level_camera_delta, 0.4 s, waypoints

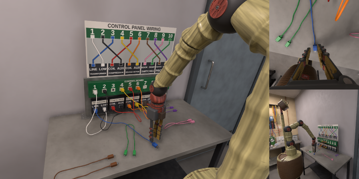R 150 549 655, 5 100 -5, 75 -1 66, 29. Base. Camera 612, 3 40 92, 100 -8 0

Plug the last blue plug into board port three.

R502538503502499503500 B500500500
